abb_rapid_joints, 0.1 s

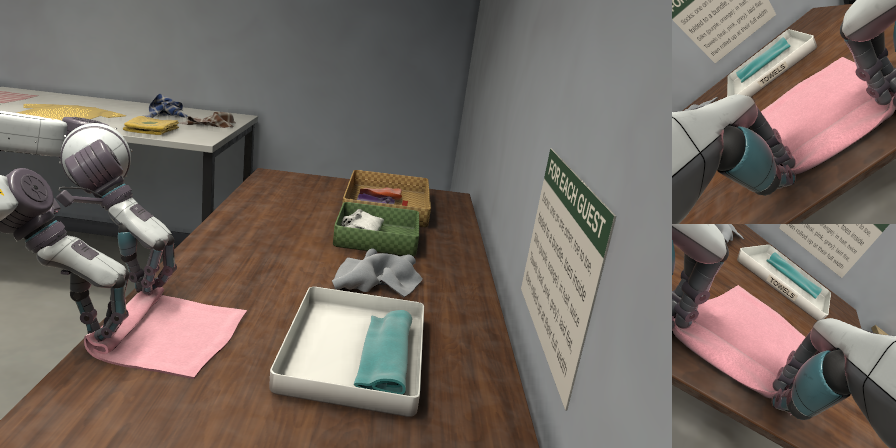R joints 132 36 -104 116 51 -74 87, 736 -15 840, 3 0 -100, 100 5 3, 0, tips 22 44 154, 30 65 156, 6 62 154. L joints 105 53 -71 119 48 -77 60, 741 164 841, 3 -1 -100, -100 9 -3, 0, tips 21 -44 154, 30 -63 155, 6 -62 153. Torso joints 298. Base. Camera 1219 -923 1402, -10 94 -33, 99 14 9
T_ROB_R: MoveAbsJ [131.9,35.6,-103.5,116.1,51.1,-73.6,86.9], vmax, fine, tool0;
T_ROB_R: g_MoveTo 0.0;
T_ROB_R: Set_thumb [22.1,44.5,154.1];
T_ROB_R: Set_index [30.1,65.1,155.6];
T_ROB_R: Set_middle [6.0,62.4,154.4];
T_ROB_L: MoveAbsJ [105.0,53.2,-71.5,119.3,47.5,-76.8,59.9], vmax, fine, tool0;
T_ROB_L: g_MoveTo 0.0;
T_ROB_L: Set_thumb [21.2,-44.1,154.4];
T_ROB_L: Set_index [30.1,-62.7,154.8];
T_ROB_L: Set_middle [6.2,-61.7,153.4];
Set_torso [298.3];
Set_base [0.0,0.0,0.0];

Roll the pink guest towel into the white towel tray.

T_ROB_R: MoveAbsJ [132.2,35.4,-102.3,113.4,57.1,-72.6,83.3], vmax, fine, tool0;
T_ROB_R: g_MoveTo 0.5;
T_ROB_R: Set_thumb [22.8,60.9,148.7];
T_ROB_R: Set_index [29.1,52.5,150.6];
T_ROB_R: Set_middle [6.1,58.3,152.3];
T_ROB_L: MoveAbsJ [106.2,52.0,-70.8,116.2,53.2,-78.4,57.4], vmax, fine, tool0;
T_ROB_L: Set_thumb [22.7,-62.3,148.8];
T_ROB_L: Set_index [29.1,-54.2,151.3];
T_ROB_L: Set_middle [6.0,-59.3,152.1];
Set_base [0.1,0.1,0.0];
